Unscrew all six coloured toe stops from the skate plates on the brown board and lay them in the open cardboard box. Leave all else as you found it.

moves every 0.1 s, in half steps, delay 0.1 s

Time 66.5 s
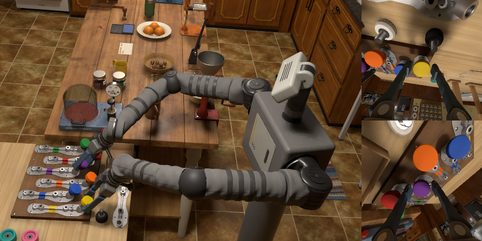C541 R428835556443582499441458431056e518766619 L442835507443582499494495400055e536743459

R500500500454564500500 L500500500454564500500
R500500498480528500500
R500500500 L500500500494508499500
hold
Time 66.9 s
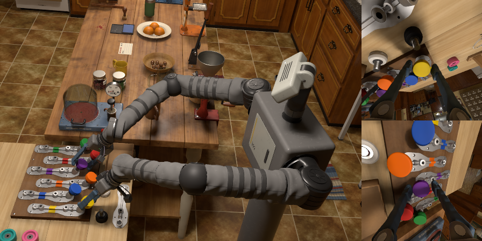C541 R428835556442582499420443480056e519769619 L442835507442582499451465420055e536740462

hold
hold
R500500500502498500481 L500500500502498500482
R500500500504496500500 L500500500504494500500
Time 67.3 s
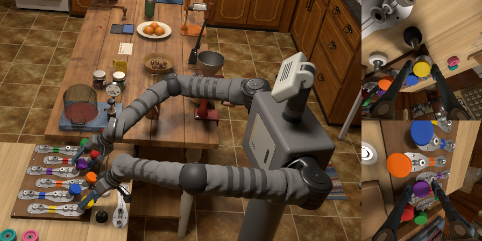C541 R428835556442582499420443481056e519769619 L442835507443582500451465420055e536740461

R500500500510486499500 L500500500510486501500
R500500500520472500500 L500500500520472500500
R498498500540442500500 L500500500542442500500
R498498500562410501500 L500500500562410499500
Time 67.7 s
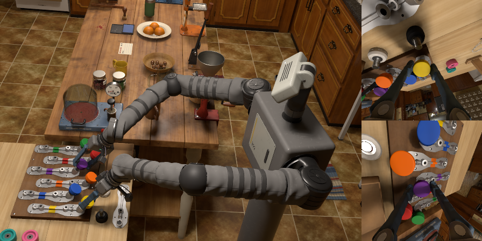C541 R428835556443582499422445468046e519769619 L442835507442582500460471413046e536741461

R498498500578388501500e494474499 L500500500578390501500
R498498500584380501500e492470497 L500500500584380501500
R498498500586378502500e492470497 L500500500586378502500
R498498500586376502500e494472497 L500500500586378500500
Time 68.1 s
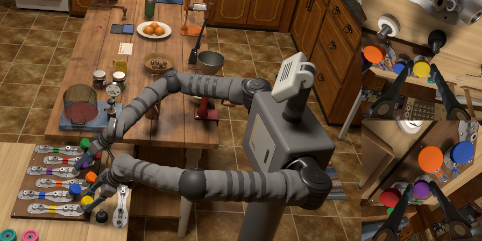C541 R428835556443582499462473411046e518766619 L442835507442582499521514403046e536744458

R498498500586376502500e494474497 L500500500586378500500
R498498500586376502500e494474495 L500500500586376500500
R498498500586376502500e494474495 L502498500586376502500
R500498500586376502500e494474495 L502498500586376502500
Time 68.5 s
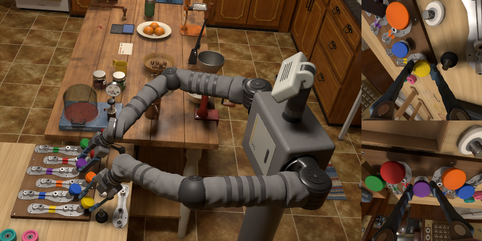C541 R428835556443582499532521408046e517761619 L442835507442582499574552457046e536749455

R500496500586376502500 L502498500586378502500
R500496500586376502500 L502498500588378502500
R500496500586376502500 L502496500588378502500
R500496500586376502500 L502496500588376502500
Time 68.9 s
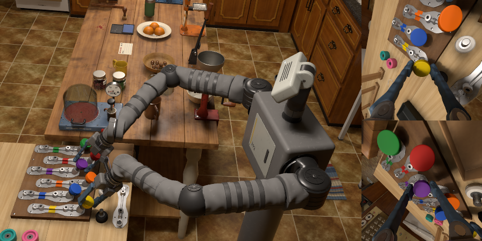C541 R428835556443582499579554471046e516757618 L442835507443582499574552542046e537755452

R500494500586376502500e497472494 L502496500586376502500
R500494500586376502500e495470493 L502496500586376502500
R500494500586376502500e497470492 L502494500586378502500e507536493
R500494500586378502500e497474494 L502494500586378502500e504520496
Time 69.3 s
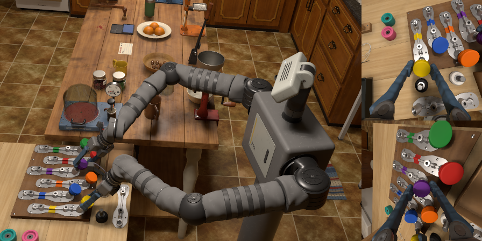C541 R428835556443582499568548556046e516753617 L442835507443582499520515597046e538763451

R502492500586378502500e497474494 L502494500586378502500e502504496
R502492500586376502500e497474494 L502494500586376502500e500500496
R502492500586376502500e497474492 L504494500586376502500e500498496
R502492500586376502500e499474492 L504494500586376502500e500496496
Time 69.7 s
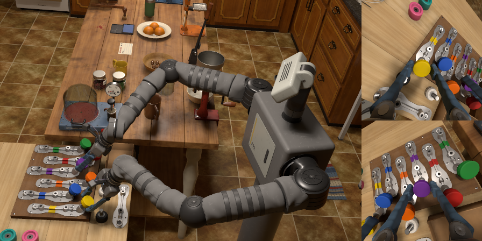C541 R428835556443582499508506599046e515749615 L442835507443582499451467581046e539766450

R502492500586376502500e499474492 L504494500586376502500e500498496
R502492500586376502500e499474492 L504494500586376500500e502504496
R502492500586376502500e499474492 L504494500586376500500e504520496
R502492500580384501500 L504494500582384501500
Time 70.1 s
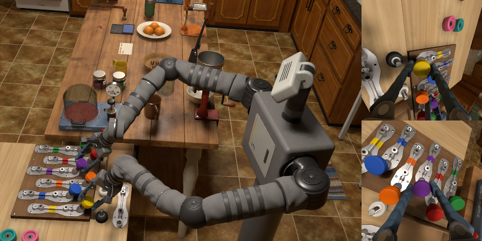C541 R428835556443582500442460571046e514745614 L442835507443582499418443506046e539766450

R502492500556416501500 L504494500558418501500
R502492500530454501500 L504494500532456501500
hold
hold
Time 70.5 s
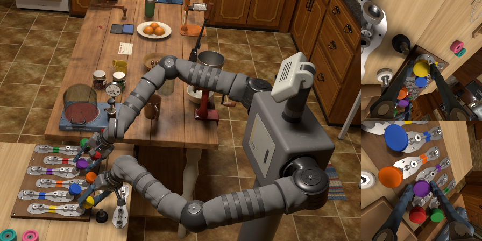C541 R428835556443582500420444524046e514743612 L442835507443582500428449453046e540771450

L504494500500500500500
hold
R502492498498502500510 L504494500498502500510
R502492498496504500500 L504494500496506500509
R502492498480526500500 L504494500480528500500
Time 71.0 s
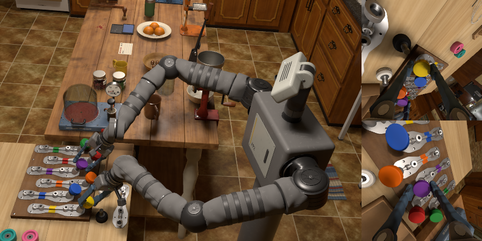C541 R428835556443582500420444523046e514743613 L442835507443582500428450452046e540771450

R502492500454564500500 L504494500454566500500
R504504502432598498500 L504494500430600498500
R502508502418618497500 L502500498416618499500
R500506500414624498500e501520506 L498504498414624498500
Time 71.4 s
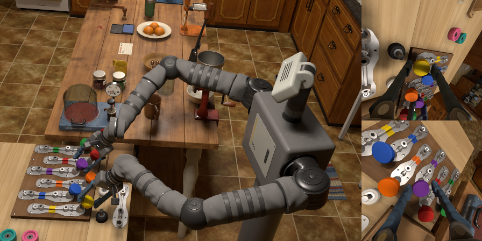C541 R428834556443582499437457565056e515744614 L443834507443582499418443497055e539768449

R500504500412626498500 L500502500414626498500
R500502500412626500500 L498502500412626498500
R500502500412626498500 L498502500412626498500
R500504500412624498500 L500502500412624498500
